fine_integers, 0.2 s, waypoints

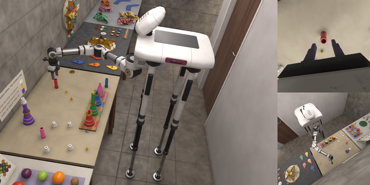R 877 -58 122, 0 0 -100, -10 -100 0, 50. Base. Camera 179 1418 1301, 0 -77 -63, -99 -10 12
87674,-5782,12246,31336,-1563,48,5048,0,0,0

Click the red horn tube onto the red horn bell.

87673,-5781,11246,31337,-1565,72,5048,1,16,1
